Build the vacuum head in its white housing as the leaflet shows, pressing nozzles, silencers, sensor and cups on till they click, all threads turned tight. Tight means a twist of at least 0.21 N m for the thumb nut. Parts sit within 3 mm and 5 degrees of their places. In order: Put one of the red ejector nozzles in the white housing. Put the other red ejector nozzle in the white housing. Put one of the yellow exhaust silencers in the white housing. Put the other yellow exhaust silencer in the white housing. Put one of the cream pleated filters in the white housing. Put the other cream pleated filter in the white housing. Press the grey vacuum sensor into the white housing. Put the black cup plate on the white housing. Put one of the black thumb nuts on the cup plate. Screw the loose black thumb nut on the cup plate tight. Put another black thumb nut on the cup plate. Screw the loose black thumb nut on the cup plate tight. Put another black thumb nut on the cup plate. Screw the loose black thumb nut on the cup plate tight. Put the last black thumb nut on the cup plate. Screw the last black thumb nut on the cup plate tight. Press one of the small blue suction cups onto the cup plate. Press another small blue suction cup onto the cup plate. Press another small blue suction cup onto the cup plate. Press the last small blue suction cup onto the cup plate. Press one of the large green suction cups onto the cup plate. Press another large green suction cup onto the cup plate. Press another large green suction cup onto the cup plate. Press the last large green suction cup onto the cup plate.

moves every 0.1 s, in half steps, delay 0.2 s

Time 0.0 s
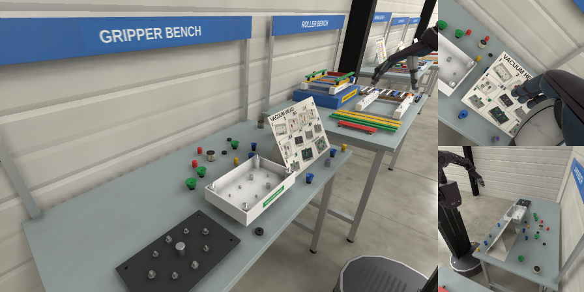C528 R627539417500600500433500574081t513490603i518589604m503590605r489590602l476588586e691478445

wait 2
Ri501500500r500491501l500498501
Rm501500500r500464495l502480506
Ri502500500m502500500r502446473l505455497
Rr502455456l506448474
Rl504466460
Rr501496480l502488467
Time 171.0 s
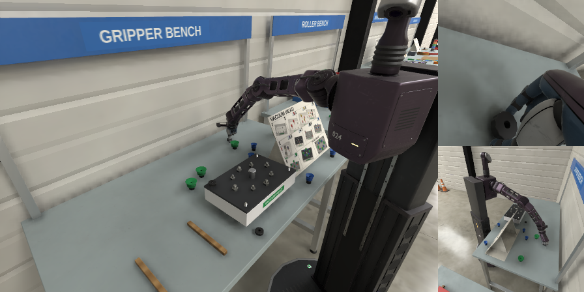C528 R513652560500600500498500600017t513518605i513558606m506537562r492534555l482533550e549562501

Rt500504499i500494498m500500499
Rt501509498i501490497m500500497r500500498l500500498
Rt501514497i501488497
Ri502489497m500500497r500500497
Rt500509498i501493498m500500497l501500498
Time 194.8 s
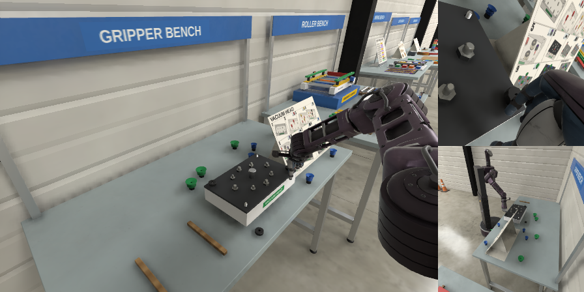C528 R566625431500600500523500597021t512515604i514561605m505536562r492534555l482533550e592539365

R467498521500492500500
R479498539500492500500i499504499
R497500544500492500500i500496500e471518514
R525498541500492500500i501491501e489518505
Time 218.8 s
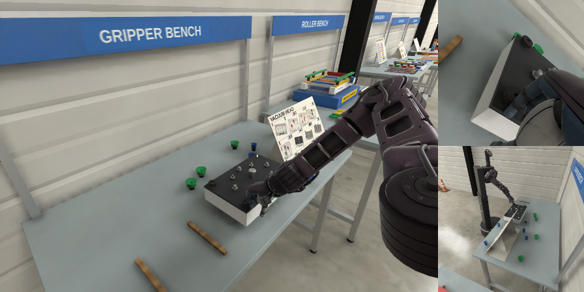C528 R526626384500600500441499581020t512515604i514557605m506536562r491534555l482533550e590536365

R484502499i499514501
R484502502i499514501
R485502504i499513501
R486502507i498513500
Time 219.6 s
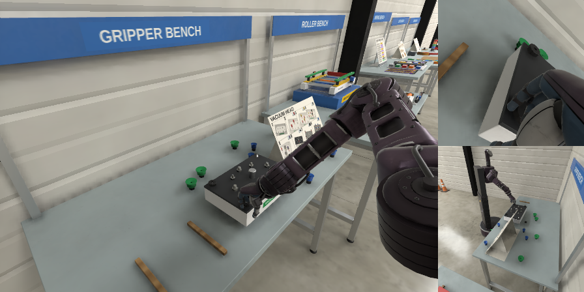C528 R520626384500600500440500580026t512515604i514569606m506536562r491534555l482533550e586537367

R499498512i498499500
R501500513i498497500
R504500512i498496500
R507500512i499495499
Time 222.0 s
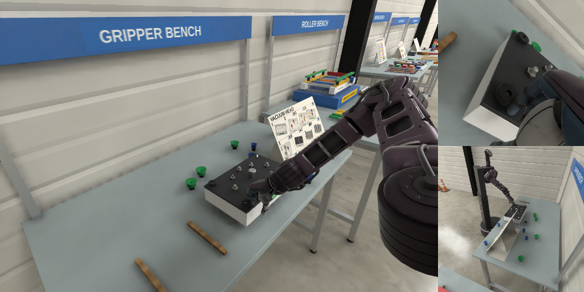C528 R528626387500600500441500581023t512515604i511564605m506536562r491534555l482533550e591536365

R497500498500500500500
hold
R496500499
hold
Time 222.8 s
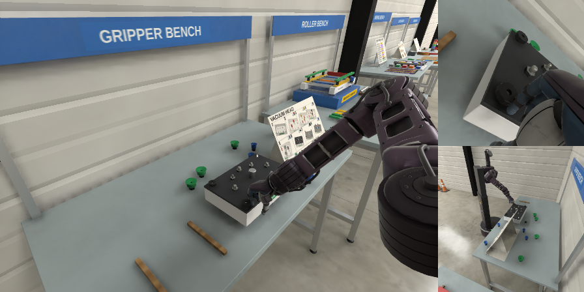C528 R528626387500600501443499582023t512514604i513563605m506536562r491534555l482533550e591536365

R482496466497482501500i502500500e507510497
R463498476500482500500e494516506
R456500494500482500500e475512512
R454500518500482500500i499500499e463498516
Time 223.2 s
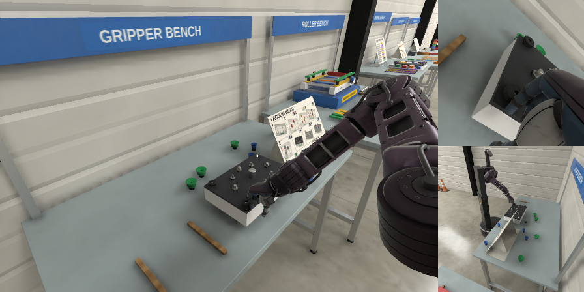C528 R527625383500600500437500578023t512514604i514563606m506536562r491534555l482533550e592536364

R467500538500484500500e465490513
R489498560500484500500i498500500e476486508
R502498554500486500500e489488502
R504498529
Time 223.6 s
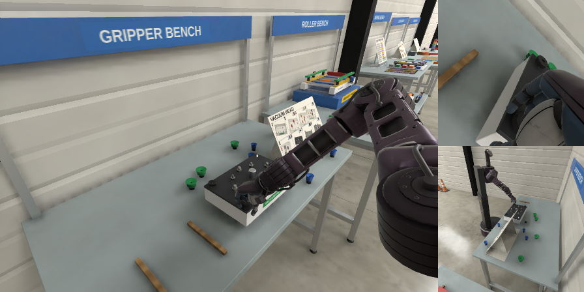C528 R519626386500600500428500569023t512514604i514564605m506536562r491534555l482533550e586537367

hold
hold
hold
hold
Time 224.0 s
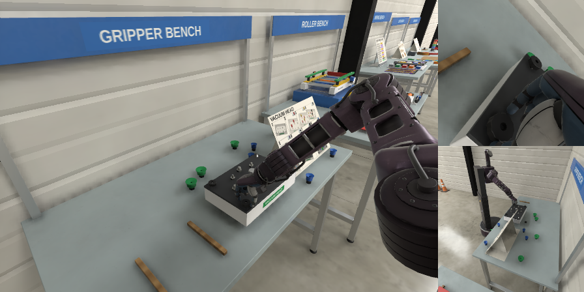C528 R519625394500600500424500565023t512514604i512564606m506536562r491534555l482533550e585535367

hold
hold
R499500497
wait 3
R498500496t500505500i500494500
R497500493500502500500
R498498492500504500500i500494500
R498498492t500499500i500493500
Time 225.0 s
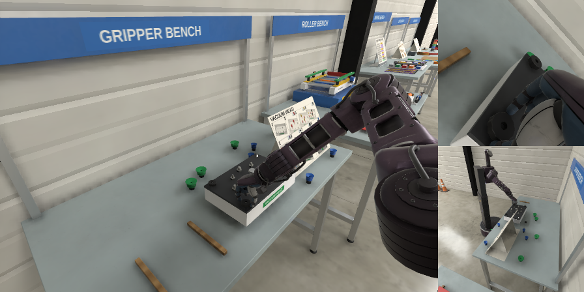C528 R519626393500600500424500565020t512516604i512561606m506536562r491534555l482533550e585535367

R499500494501502498500t501498500i501494500
R498500496501502498500t501500500i501497499
R499500497500504500500t501511498i502488496m500500499r500500499l500500499
Rt502522494i503479492m500500497r500500497l501500498
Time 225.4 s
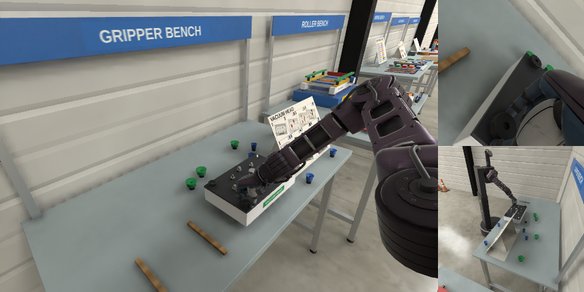C528 R519626393500600500425500567017t512517604i513557606m506536562r491534555l482533550e585536367

R501498496500502500500t503529491i505472488
R501498496500504500500t503527491m500500497l501500498
R499498497500514500500i505472488m500500497r500500498l501500498
R499498497500522500500r500500498
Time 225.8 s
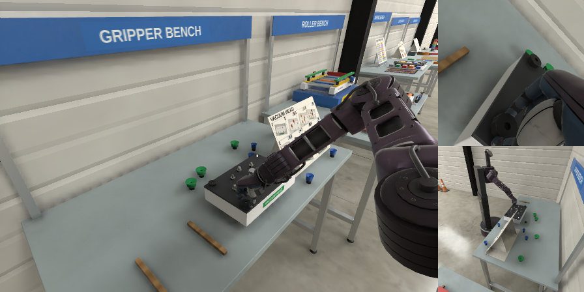C528 R519626392500600500427500568013t511520604i512555605m506537559r491534553l482533548e586536367

R501498498500526500500m500500497r500500498l500500498
R499498497500526500500t506527490r500500498l500500498
R499498497501526498500
R499498497501526498500t508527491i503473488m500500498r500501498l500501498
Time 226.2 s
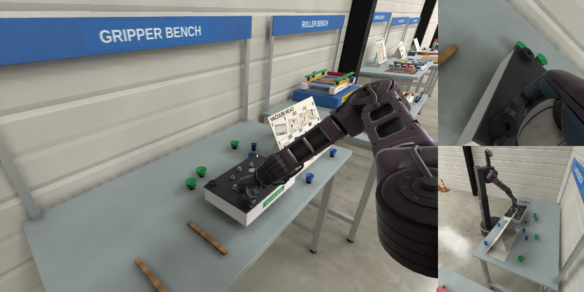C528 R519626393500600499438500578013t509520604i514555605m506537556r492534551l482533546e586538367

R501498498500526500500
R501498498500526500500t511527490m500501498r500501498
R501498498500528500500
R501498498500526500500e492512504
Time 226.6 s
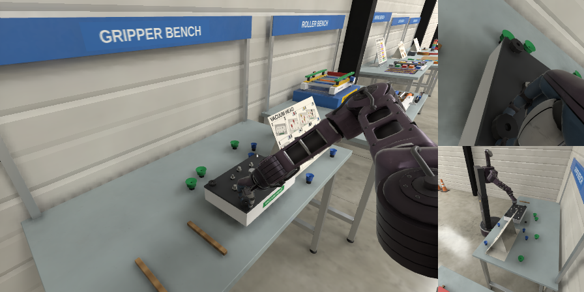C528 R519626393500600500453500588013t507520604i515555605m506537554r492534549l482534544e585540368

R502498497501520498500t513527490r500501499l500501499
R499498497501514498500
R499498497500510500500
R499498497500510500500
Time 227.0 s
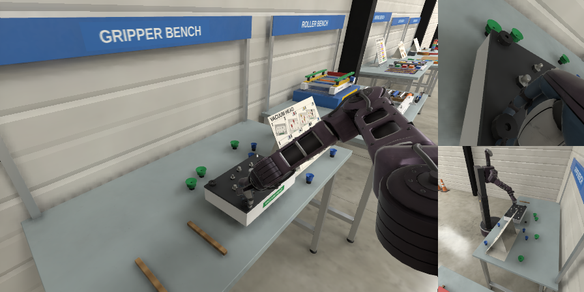C528 R519626393500600500467500594013t507520604i515555605m506538553r492535548l482534543e583542369

R502498497500510500500t515528490i503474488r500501499
R499498497500496500500
hold
hold
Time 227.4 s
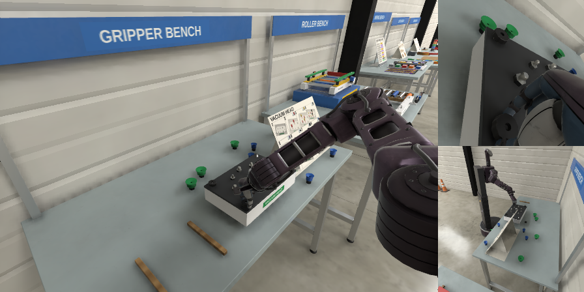C528 R519626393500600500472500596014t507520604i514555605m506538553r492536547l482535543e582542369

Rt516528489i505475489
hold
Rt508515497i502486496
Rt499500500i501500500
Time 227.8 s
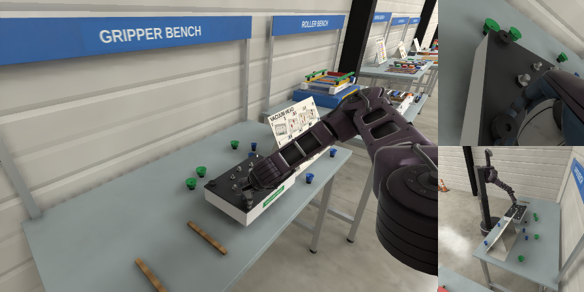C528 R519626393500600500468500595014t509520604i512555605m506538553r492536547l482535543e582542369

R499496497t499498500i500502500
R499496497501502498500t500496500i500504500
R499486497501506498500t502491500i500510500m500499502r500500501l500500501
R499472497500512500500t503488499i500515499m500500505r500497503l501498502
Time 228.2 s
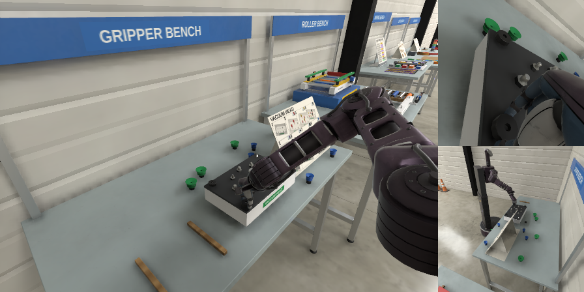C528 R519625393500600500469500595018t508517604i513558606m506538553r492536547l482535543e582542369

R495464497500520500500t503492500i500511500r500498505l500498504
R492462494500526500500t503497500i500505500m500500505r500499503l500499503
R487466494500530500500m499500504r500500502l500500502
R484472494500532500500m499499504r500501503l500501503
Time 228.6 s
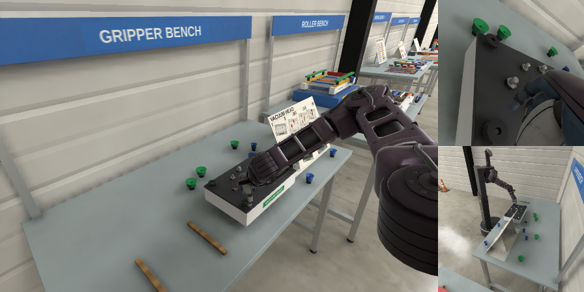C528 R519620392500600500479500598034t511507604i513571605m506537558r492534550l482533546e583541369

R486478496501528498500e466494508
R489484495501524498500l500500501e471490507
R492490494500516500500r500500502l500500501e478494504
Rr500499502l501499501
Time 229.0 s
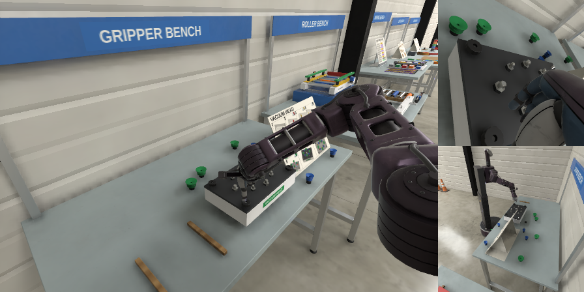C528 R517614392500600500500500600033t513508604i513570606m505536562r492535553l482534549e579540370

Rr500499501
Rr500499501
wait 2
B504495496
B510485490
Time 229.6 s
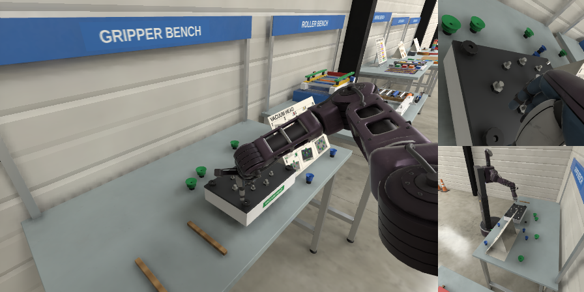C528 R516614391500600500505500600033t513508604i513570606m505536562r492534556l482533550e576539371

B516474483
B522465478
B527458473
B531452468
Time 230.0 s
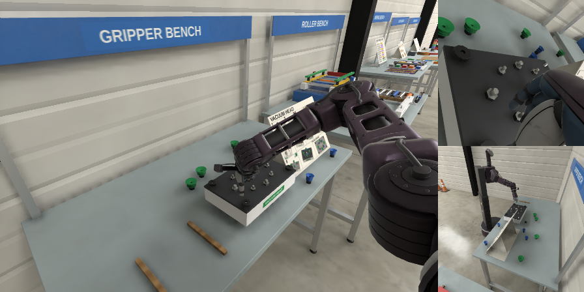C528 R516613398500600500508500600033t513508604i513570606m505536562r492534556l482533550e575540376

B533448465
B534447465
B533447465
B531450468
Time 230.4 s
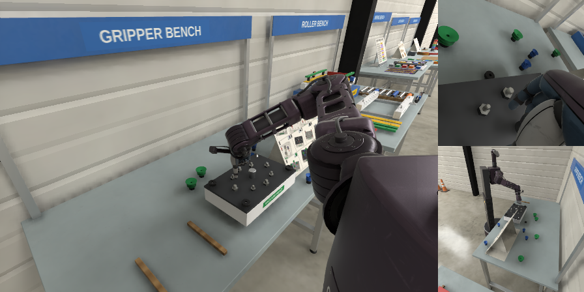C528 R514614423500600500517500599033t513508604i513570606m505536562r492534556l482533550e571540395

B528455471
B524463475
B518472481
B512482488
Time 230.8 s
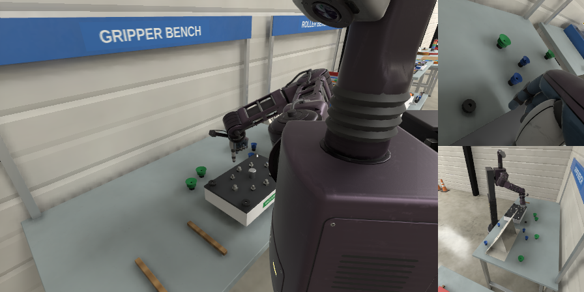C528 R515614450500600499526500596033t513508604i513570606m505536562r492534556l482533550e569539416

B506492495
hold
hold
hold
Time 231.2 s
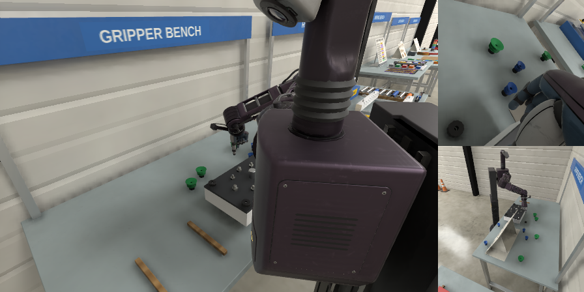C528 R516614461500600499530500595033t513508604i513570606m505536562r492534556l482533550e569539424

hold
hold
hold
hold
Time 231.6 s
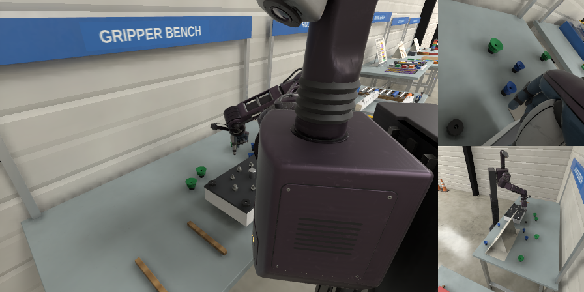C528 R516614460500600500530500595033t513508604i513570606m505536562r492534556l482533550e569540424

R497512503500510500500
R494530511500520500500e464500517
R492546518500530500500e440500526
R488554521503534499500e432504527
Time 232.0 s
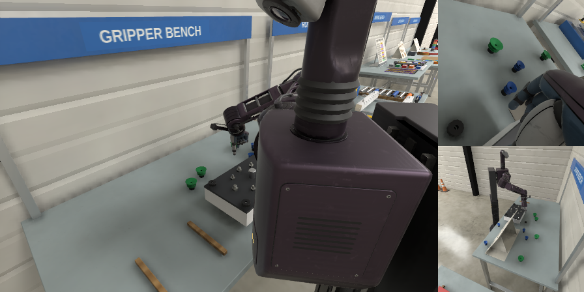C528 R516614460500600500532500595033t513508604i513570606m505536562r492534556l482533550e568540425

R489558520503538499500e432522525
R492558518500538500500e437530519
R494550517500534500500
R496540511500526500500
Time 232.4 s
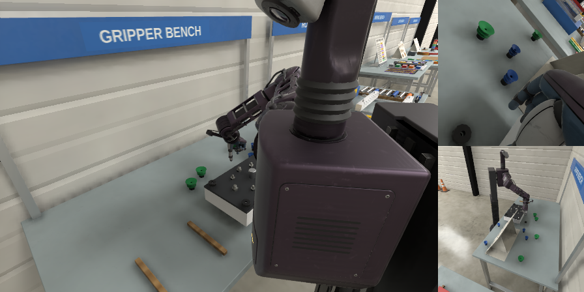C528 R515625465500600500554500584033t513508604i513570606m505536562r492534556l482533550e555542430

R497520503500514500500
R498506499
hold
R501498498
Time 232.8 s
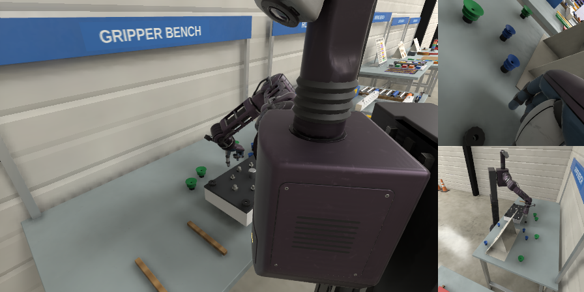C528 R514634468500600499569501573033t513508604i513570606m505536562r492534556l482533550e547547432

hold
hold
R499532497t500505500i500496500
R496566499
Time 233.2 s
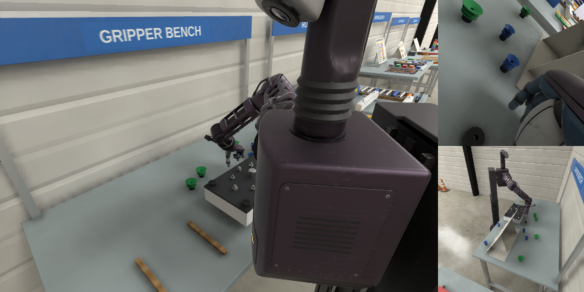C528 R514634468500600499569500573033t513508604i513570606m505536562r492534556l482533550e547547432

R496576501t500505500i500496500
R496566499t500504500i500495500
R499546497t500504500i500495500
R499524497502500501500t500504500i500495500
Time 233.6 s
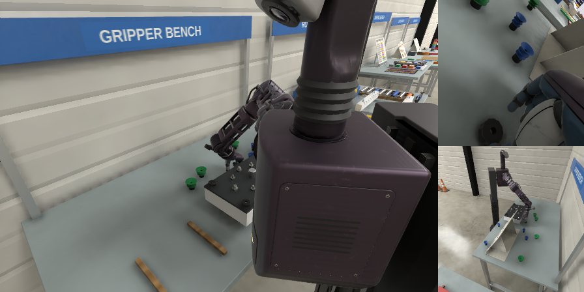C528 R513646468500600499569500573026t513513604i513566606m505536562r492534556l482533550e540552433

R501508498t500504500i500494500
Rt500504500i500494500
Rt500504500i500494500
Rt500504500i500494500
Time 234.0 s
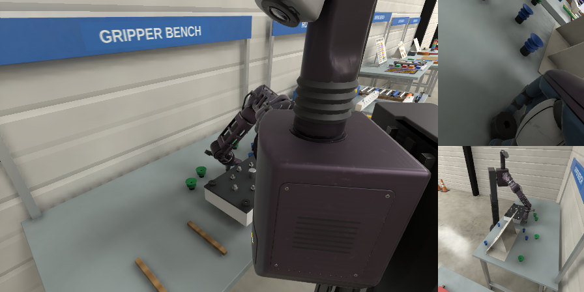C528 R513651468500600500569500573019t513517604i513560606m505536562r492534556l482533550e536555433

Rt500504500
Rt500503499i500495498
Rt500508498i501491497m500500498r500500498l500500499
Rt501512497i502487496m501500497l500500498
Ri502489497r500500497
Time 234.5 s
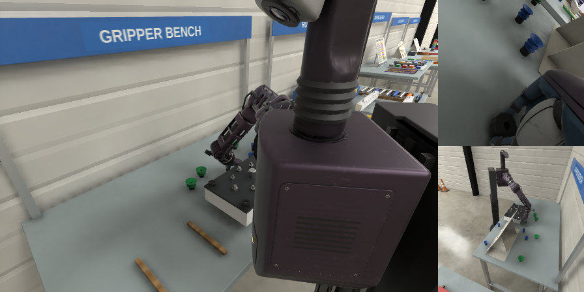C528 R513651468500600500569500573015t513519605i513556606m505536562r492534556l482533550e536555433

Rt501513497i501489497m500500497l501500498
Ri501489497m500500497r500500498l501500498
Rr500500498
hold
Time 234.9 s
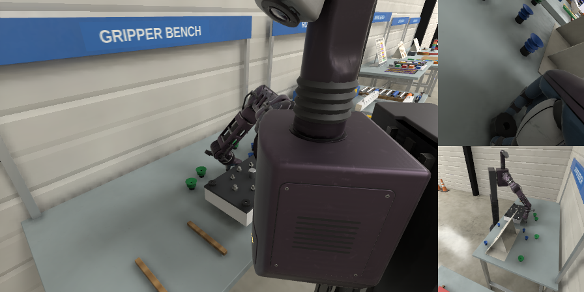C528 R513651468500600500569500573014t513520604i513555605m506536559r492534553l482533548e536555433

Rm500500497r500500498l500500498
hold
R501484498r500500498l500500498
R501458498
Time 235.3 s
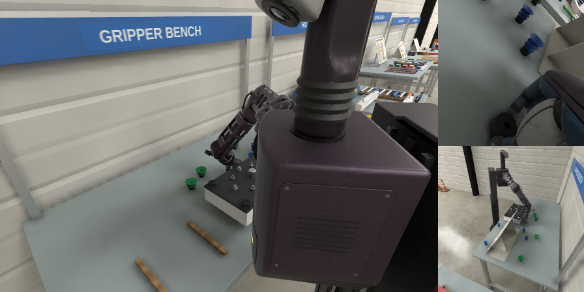C528 R513651468500600500569500573013t513520604i513555605m506536555r492533551l483533545e536555433

R503428499500498500500m500501499r499501498l500501499
R504406501500492500500
R513400505500482500500
R527412507500470500500
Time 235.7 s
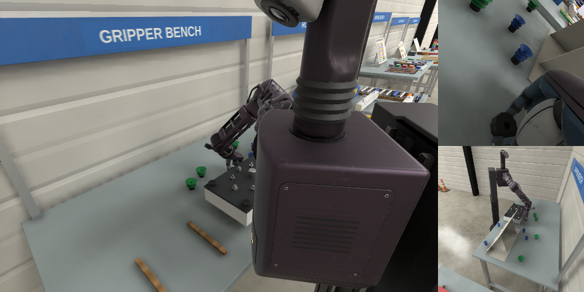C528 R513641468500600500568500573014t513520604i513555605m506537554r492534549l482533544e541551433

R540430507500464500500e577456478
R549444506500460500500r500501499l500501499
R552454501500460500500
R556458496501462498500
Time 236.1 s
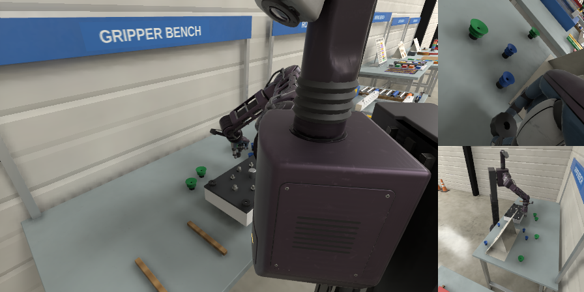C528 R521623470500600500547500588014t513520604i513555605m506537553r491534548l482534543e560538428

R557462494500462500500
R558464492500462500500
R555468493500464500500
R547474493500470500500e541470461
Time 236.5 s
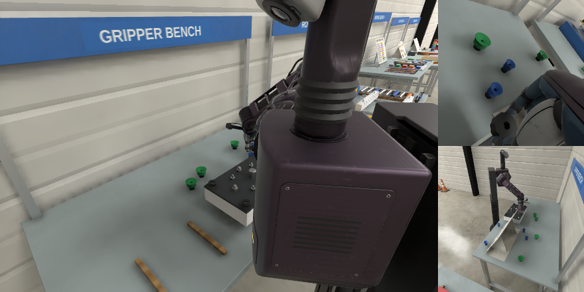C528 R533615469500600500521500598014t513520604i513555605m506537553r492535547l482535543e573527420

R529482495500480500500
R512492496
R501498498
hold
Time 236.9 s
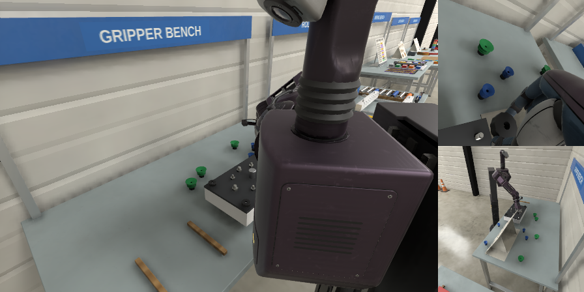C528 R540611468500600501506499600014t513520604i513555605m506537553r492535547l482535543e579523414

hold
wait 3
R496500499
hold
hold
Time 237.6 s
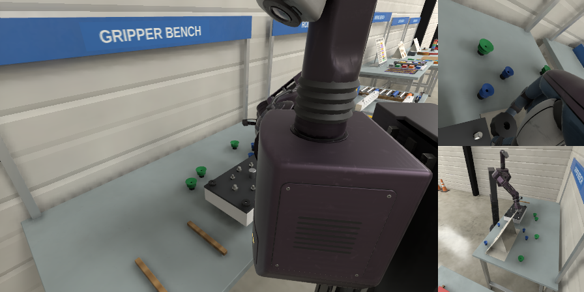C528 R540611468500600500506500600014t513520604i513555605m506537553r492535547l482535543e579523414

hold
R496520501
R495542502
R495548502
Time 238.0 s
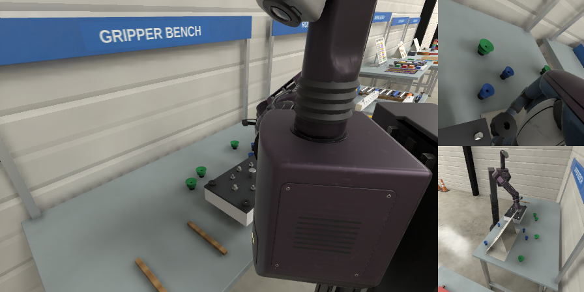C528 R540612469500600500506500600014t513520604i513555605m506537553r492535547l482535543e579523414

R497542501
R499528497500500500500
R499518496
R499512496
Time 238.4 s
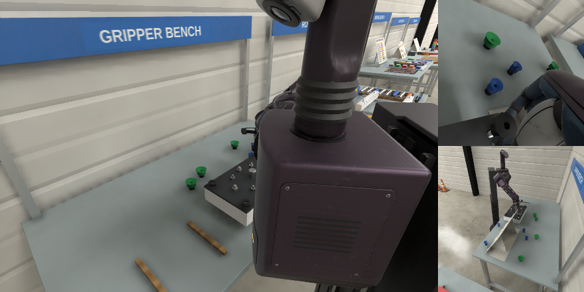C528 R540621469500600500506500600014t513520604i513555605m506537553r492535547l482535543e577529417

R498510499
R498508499
hold
hold
